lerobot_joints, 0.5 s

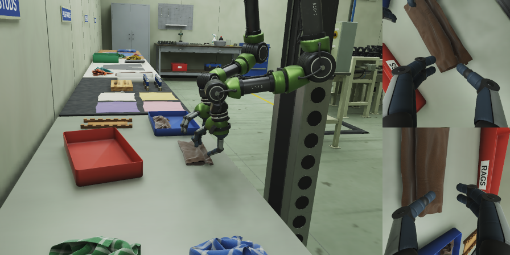R joints -33 -24 101 6 -74 14, 339 -56 888, 61 28 -74, 73 16 66, 40, tips 0 -30 145, 12 28 147, -12 28 146. L joints -11 -21 101 1 -92 -37, 319 117 887, 26 -46 -85, -63 58 -51, 40, tips 0 29 146, 12 -28 147, -12 -28 147. Torso joints 830. Base. Camera 637 1257 1316, -22 -93 -29, -98 21 4
{"right_j1.pos": -32.9, "right_j2.pos": -23.7, "right_j3.pos": 100.9, "right_j4.pos": 5.7, "right_j5.pos": -74.1, "right_j6.pos": 13.6, "right_grip.pos": 32, "right_thumb_x.pos": 0.0, "right_thumb_y.pos": -29.7, "right_thumb_z.pos": 145.2, "right_index_x.pos": 11.5, "right_index_y.pos": 27.7, "right_index_z.pos": 146.6, "right_middle_x.pos": -11.5, "right_middle_y.pos": 28.1, "right_middle_z.pos": 146.3, "left_j1.pos": -10.8, "left_j2.pos": -21.1, "left_j3.pos": 101.2, "left_j4.pos": 0.9, "left_j5.pos": -92.4, "left_j6.pos": -37.4, "left_grip.pos": 31, "left_thumb_x.pos": 0.0, "left_thumb_y.pos": 28.9, "left_thumb_z.pos": 145.5, "left_index_x.pos": 11.5, "left_index_y.pos": -27.9, "left_index_z.pos": 146.7, "left_middle_x.pos": -11.5, "left_middle_y.pos": -27.9, "left_middle_z.pos": 146.8, "t1.pos": 830.3, "forward.pos": 0.0, "left.pos": 0.0, "turn_left.pos": 0.0}

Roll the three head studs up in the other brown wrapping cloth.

{"right_j1.pos": -23.2, "right_j2.pos": -21.1, "right_j3.pos": 98.9, "right_j4.pos": 10.6, "right_j5.pos": -87.7, "right_j6.pos": -6.2, "right_grip.pos": 32, "right_thumb_x.pos": 0.0, "right_thumb_y.pos": -29.4, "right_thumb_z.pos": 145.2, "right_index_x.pos": 11.5, "right_index_y.pos": 27.1, "right_index_z.pos": 146.5, "right_middle_x.pos": -11.5, "right_middle_y.pos": 27.4, "right_middle_z.pos": 146.2, "left_j1.pos": -23.1, "left_j2.pos": -20.0, "left_j3.pos": 98.9, "left_j4.pos": 9.3, "left_j5.pos": -91.5, "left_j6.pos": -11.2, "left_grip.pos": 32, "left_thumb_x.pos": 0.0, "left_thumb_y.pos": 29.1, "left_thumb_z.pos": 145.6, "left_index_x.pos": 11.5, "left_index_y.pos": -28.4, "left_index_z.pos": 147.0, "left_middle_x.pos": -11.5, "left_middle_y.pos": -28.3, "left_middle_z.pos": 146.9, "t1.pos": 830.3, "forward.pos": 0.1, "left.pos": 0.0, "turn_left.pos": 0.0}
